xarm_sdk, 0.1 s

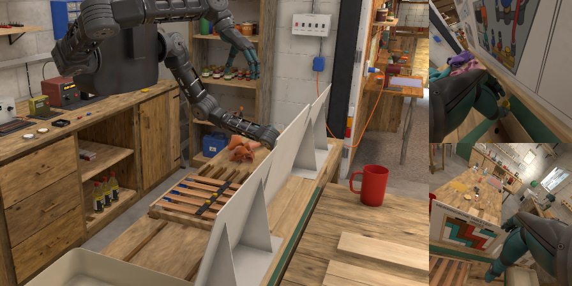R 592 9 590, 0 0 -100, 100 0 0, 96, tips 15 -12 123, 21 106 124, 4 106 125, -13 107 122. L 541 502 51, 24 0 -97, -3 -100 -1, 25, tips 15 -27 124, 24 -67 125, 6 -67 125, -10 -40 66. Base. Camera 1385 -1105 866, -59 73 -35, 77 63 2
right.set_servo_cartesian([592.0, 9.4, 590.2, -180.0, 0.0, 90.0])
right.set_gripper_position(850)
right.move_thumb(15.0, -12.0, 123.1)
right.move_index(21.1, 105.6, 124.2)
right.move_middle(4.0, 106.3, 125.3)
right.move_ring(-12.5, 106.7, 121.6)
left.set_servo_cartesian([541.0, 501.7, 50.7, -179.6, -14.0, -1.9])
left.set_gripper_position(221)
left.move_thumb(15.4, -26.8, 124.5)
left.move_index(24.1, -67.0, 125.3)
left.move_middle(6.4, -66.6, 125.0)
left.move_ring(-9.9, -40.1, 65.9)
base.move(0.0, 0.0, 0.0)

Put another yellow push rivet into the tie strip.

right.set_servo_cartesian([592.1, 9.3, 590.3, -180.0, 0.0, 90.0])
left.set_servo_cartesian([545.9, 501.3, 40.5, -179.6, -14.1, -1.5])
left.set_gripper_position(223)
left.move_thumb(15.9, -26.9, 124.5)
left.move_index(24.1, -67.5, 125.2)
left.move_middle(6.5, -66.5, 125.0)
left.move_ring(-9.9, -40.1, 66.0)
base.move(0.1, -0.2, 0.0)
